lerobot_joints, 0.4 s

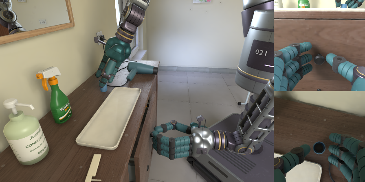R joints 7 57 -13 91 -96 17 -164, 852 -433 292, 42 -27 -87, -51 -86 2, 53, tips 0 -41 231, 37 40 234, 0 40 234, -37 40 234. L joints 13 109 -8 70 -54 -80 81, 741 -106 95, 71 -71 -5, -71 -71 0, 40, tips 0 34 230, 37 -34 234, 0 -34 234, -37 -34 234. Torso joints 203. Camera 1123 348 645, -46 -76 -47, -85 53 -4
{"right_j1.pos": 7.3, "right_j2.pos": 56.6, "right_j3.pos": -12.6, "right_j4.pos": 91.0, "right_j5.pos": -95.6, "right_j6.pos": 16.9, "right_j7.pos": -164.4, "right_grip.pos": 26, "right_thumb_x.pos": 0.0, "right_thumb_y.pos": -41.2, "right_thumb_z.pos": 231.1, "right_index_x.pos": 36.8, "right_index_y.pos": 40.3, "right_index_z.pos": 234.1, "right_middle_x.pos": 0.0, "right_middle_y.pos": 40.1, "right_middle_z.pos": 234.1, "right_ring_x.pos": -36.8, "right_ring_y.pos": 40.1, "right_ring_z.pos": 234.1, "left_j1.pos": 12.7, "left_j2.pos": 109.2, "left_j3.pos": -8.4, "left_j4.pos": 69.9, "left_j5.pos": -53.7, "left_j6.pos": -79.5, "left_j7.pos": 80.9, "left_grip.pos": 20, "left_thumb_x.pos": 0.0, "left_thumb_y.pos": 34.2, "left_thumb_z.pos": 230.2, "left_index_x.pos": 36.8, "left_index_y.pos": -33.9, "left_index_z.pos": 233.9, "left_middle_x.pos": 0.0, "left_middle_y.pos": -34.0, "left_middle_z.pos": 233.9, "left_ring_x.pos": -36.8, "left_ring_y.pos": -34.0, "left_ring_z.pos": 233.9, "t1.pos": 203.2}

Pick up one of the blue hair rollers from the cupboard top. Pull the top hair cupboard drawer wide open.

{"right_j1.pos": 7.4, "right_j2.pos": 57.5, "right_j3.pos": -12.7, "right_j4.pos": 90.3, "right_j5.pos": -97.0, "right_j6.pos": 16.6, "right_j7.pos": -162.9, "right_grip.pos": 28, "right_thumb_x.pos": 0.0, "right_thumb_y.pos": -43.1, "right_thumb_z.pos": 232.1, "right_index_x.pos": 36.9, "right_index_y.pos": 41.2, "right_index_z.pos": 235.0, "right_middle_x.pos": 0.0, "right_middle_y.pos": 41.0, "right_middle_z.pos": 235.1, "right_ring_x.pos": -36.9, "right_ring_y.pos": 41.0, "right_ring_z.pos": 235.0, "left_j1.pos": 11.7, "left_j2.pos": 109.5, "left_j3.pos": -8.6, "left_j4.pos": 69.2, "left_j5.pos": -52.5, "left_j6.pos": -79.1, "left_j7.pos": 81.3, "left_grip.pos": 22, "left_thumb_x.pos": 0.0, "left_thumb_y.pos": 37.7, "left_thumb_z.pos": 231.9, "left_index_x.pos": 36.9, "left_index_y.pos": -34.8, "left_index_z.pos": 234.7, "left_middle_x.pos": 0.0, "left_middle_y.pos": -34.8, "left_middle_z.pos": 234.7, "left_ring_x.pos": -36.9, "left_ring_y.pos": -34.8, "left_ring_z.pos": 234.7, "t1.pos": 203.4}
